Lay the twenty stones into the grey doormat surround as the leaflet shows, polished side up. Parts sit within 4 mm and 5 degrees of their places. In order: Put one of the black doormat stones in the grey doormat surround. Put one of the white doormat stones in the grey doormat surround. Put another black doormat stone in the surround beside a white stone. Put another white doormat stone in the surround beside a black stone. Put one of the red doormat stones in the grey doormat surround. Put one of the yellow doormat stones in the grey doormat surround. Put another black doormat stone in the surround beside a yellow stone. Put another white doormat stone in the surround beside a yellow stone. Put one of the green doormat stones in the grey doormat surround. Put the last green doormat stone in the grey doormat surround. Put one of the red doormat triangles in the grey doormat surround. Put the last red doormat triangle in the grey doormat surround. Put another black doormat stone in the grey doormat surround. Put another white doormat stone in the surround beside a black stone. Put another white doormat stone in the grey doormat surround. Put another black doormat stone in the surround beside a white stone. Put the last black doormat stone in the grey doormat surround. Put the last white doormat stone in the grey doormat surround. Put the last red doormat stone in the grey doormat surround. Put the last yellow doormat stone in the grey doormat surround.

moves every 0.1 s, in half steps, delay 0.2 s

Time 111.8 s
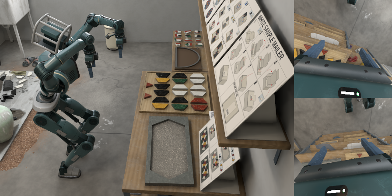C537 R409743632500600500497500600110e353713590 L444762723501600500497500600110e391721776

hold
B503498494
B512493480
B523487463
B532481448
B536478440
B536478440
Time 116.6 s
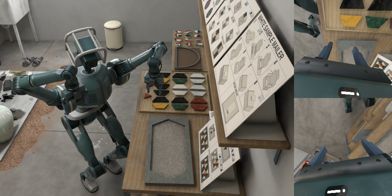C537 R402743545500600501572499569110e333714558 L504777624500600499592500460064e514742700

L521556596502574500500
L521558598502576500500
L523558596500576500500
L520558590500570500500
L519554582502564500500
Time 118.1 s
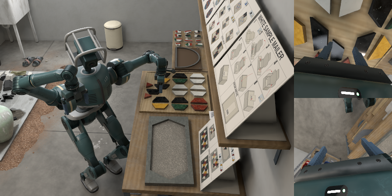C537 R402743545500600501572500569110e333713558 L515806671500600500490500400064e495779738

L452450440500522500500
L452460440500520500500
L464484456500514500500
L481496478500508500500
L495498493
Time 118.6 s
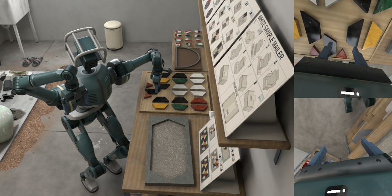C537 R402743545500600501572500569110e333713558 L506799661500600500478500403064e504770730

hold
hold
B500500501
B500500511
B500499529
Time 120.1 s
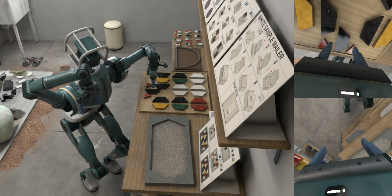C537 R419743547500600500560500580110e349713549 L502798676500600500492500400064e490769746

L499554496
L500546498
L500522500
L498508500498500500500
hold
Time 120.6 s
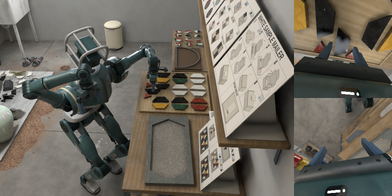C537 R419743547500600501560500580110e349713549 L502807676500600500492500400064e488771747

L500500500
hold
L500502500
L492516503
L486530504
L490530501
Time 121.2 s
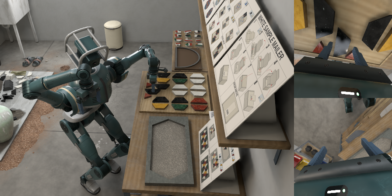C537 R419743547500600501560500580110e349713549 L501809676500600500492500400064e487772748

L496524501502500500500
L498514500
L500508500
hold
hold
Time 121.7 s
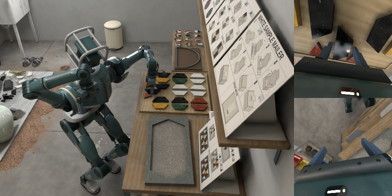C537 R419743547500600501560500580110e349713549 L500814676500600501492501400064e486773749

hold
L500500500500500500460
L500500500500500500460
L500500500500500500460
L500500500500500500460
L500500500500500500490
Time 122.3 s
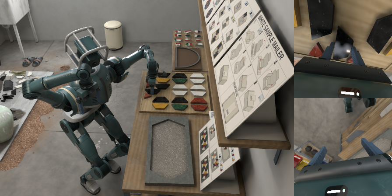C537 R419743547500600501560500580110e349713549 L500814676500600501492501400049e486773749

L500500500500500500490
L500490500500500500490
L500476500
L501464492
L505458475500496500500
L508464455500492500500
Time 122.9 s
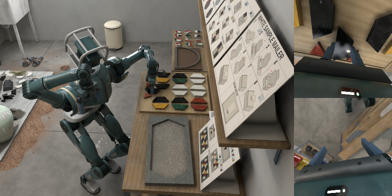C537 R420743547500600501560500580110e349713549 L500812676500600501492501400049e487773749

L511474432500488500500
L516484411500484500500e561438425
L520492392498480500500e560432407
L520496380498478498500
L522498378500478498500
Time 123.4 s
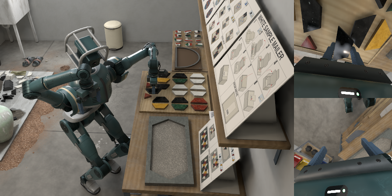C537 R420743547500600500560500580110e349713549 L502804662500600501501501400049e499761735

L522500378500478500500
L522500378498476500500
L522500376498476498500e516474381
L522500378498478498500e508482380
L523502382498478498500e501490385
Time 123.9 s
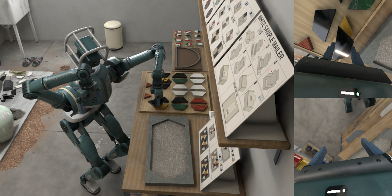C537 R420743547500600500560500580110e349713549 L508804625499600501524501403049e512747696

L522506390498480498500e494498392
L518508405498482498500e490504407
L514510423500486500500e488510425
L511510446500490500500e491512445
L508512469498494498500e494506471
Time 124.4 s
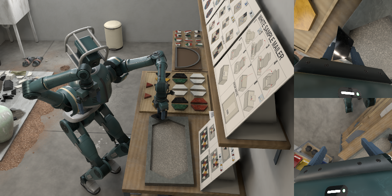C537 R420743547500600500560500580110e349713549 L513805595500600500542500409049e510747669

L506508485498496498500e498504486
L503502494
hold
hold
hold
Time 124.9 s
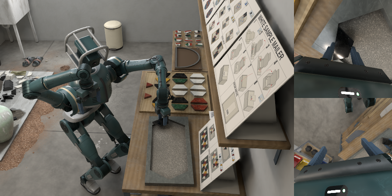C537 R420743547500600501560500580110e349713549 L515807589500600500546500411049e509748664

L502500502
L504504499
L504510499
L502510500
L500510500
L500510500
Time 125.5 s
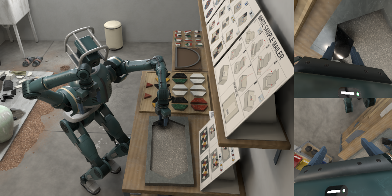C537 R420743547500600501560500580110e349713549 L515809589500600500546500411049e510749664

L500508500
L500506500
L498506502
L497504504
L497502504
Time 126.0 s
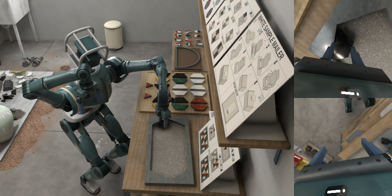C537 R419743547500600501560500580110e349713549 L515812589500600500546500411049e510750664

L496500503
hold
hold
L500498500500500502515
hold
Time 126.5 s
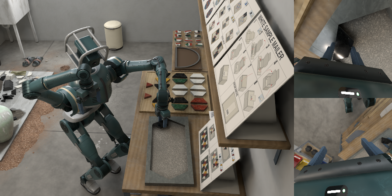C537 R420743547500600501560500580110e349713549 L514812590500600500546500411049e510750665

L500500500
hold
L500500500
L500490500
L500480502
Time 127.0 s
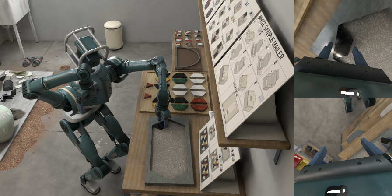C537 R419743547500600501560500580110e349713549 L514812590499600500546500411064e510750664

L508472511500494498500
L516468526500484500500
L528472547500470500500e504480546
L539482567500456500500e506482564
L552490586500444500500e509490582
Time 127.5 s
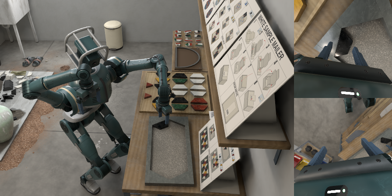C537 R419743547500600501560499580110e349713549 L518805595500600500557500418064e511747670

L560494601500434500500e508496592
L565498608502430500500e503502596
L565500610502430500500e498506589
L565500610502430500500e493508586
L565500608500430500500e490510578
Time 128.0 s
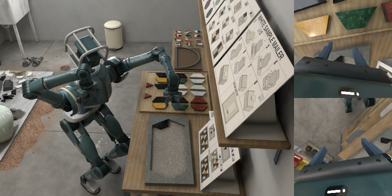C537 R419743547500600501560500580110e349713549 L533803619500600499591500459064e512746690

L565500608500430500500e487512572
L565500608502430500500e486516564
L565500608502430500500e485516556
L565502610502430500500e484514548
L565500610502430500500e485512540
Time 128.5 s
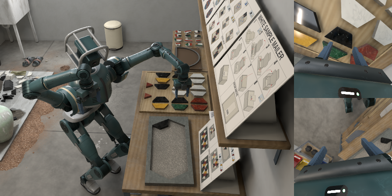C537 R419743547500600501560499580110e349713549 L553803652500600499595500532064e509750714

L565500608500430500500e490510530
L565502608500430500500
L565502608502430500500
L562506603502434500500
L557510595502438500500
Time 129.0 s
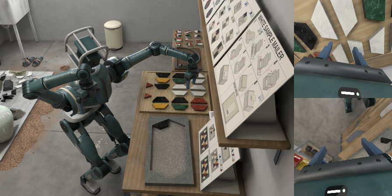C537 R419743547500600501560500580110e349713549 L571804683499600499554501584064e506753722

L547516579502448498500
L538518560502460498500
L528518541502474500500
L517516524502484500500
L508510511
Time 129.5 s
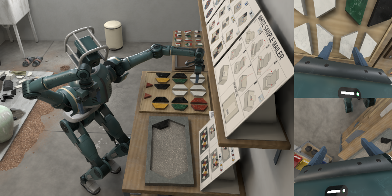C537 R419743547500600501560500580110e349713549 L583808703499600500512501599064e509757717

hold
L500502500
hold
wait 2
L500514500498500498500
L498526500
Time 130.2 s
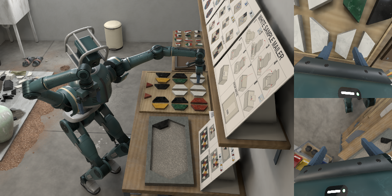C537 R419743547500600501560500580110e349713549 L584809704500600500509500600064e510758717

L498522502
L500510500
L500504500
hold
hold
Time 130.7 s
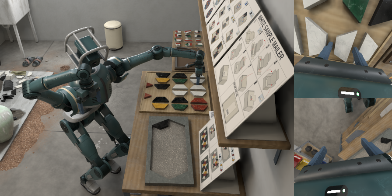C537 R419743547500600501560500580110e349713549 L583813704501600499509501600064e509759719

hold
L500500500500500500460
L500500500500500500460
L500500500500500500460
L500500500500500500460
L500500500500500500490
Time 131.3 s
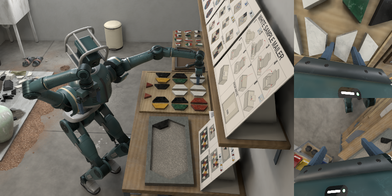C537 R419743547500600501560500580110e349713549 L583814704501600499509501600049e509759719

L500500500500500500490
L500492500500500500490
L500476500
L497464490
L491460475500502498500
L480464452500506500500
